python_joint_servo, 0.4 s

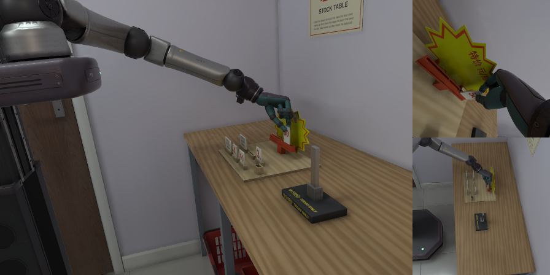R joints -56 101 -66 65 36 19 26, 701 122 880, 12 -52 -85, 99 -2 15, 0, tips 15 41 124, 17 55 126, 6 45 63, -10 42 56, -22 42 51. Torso joints 853. Camera 277 -696 1141, 17 94 -29, 97 -21 -10
arm.servo_j([-0.973, 1.765, -1.158, 1.143, 0.629, 0.336, 0.449])
arm.gripper.move(0.000)
arm.move_thumb(0.015, 0.041, 0.124)
arm.move_index(0.017, 0.055, 0.126)
arm.move_middle(0.006, 0.045, 0.063)
arm.move_ring(-0.010, 0.042, 0.056)
arm.move_little(-0.022, 0.042, 0.051)
torso.move(0.853)

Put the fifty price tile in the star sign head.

arm.servo_j([-0.950, 1.774, -1.170, 1.109, 0.625, 0.344, 0.455])
arm.move_thumb(0.017, 0.052, 0.120)
arm.move_index(0.018, 0.044, 0.121)
arm.move_ring(-0.010, 0.043, 0.056)
arm.move_little(-0.021, 0.041, 0.052)
